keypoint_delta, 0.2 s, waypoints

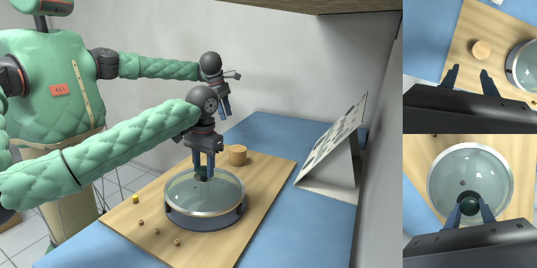R -3 380 613, 0 100 0, -76 0 66, 40. L 90 312 915, 28 95 -15, -47 0 -88, 50. Base. Camera 1325, -1 39 92, 100 3 0

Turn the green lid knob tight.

R500499500492501505507501494 L500500500 B500500500
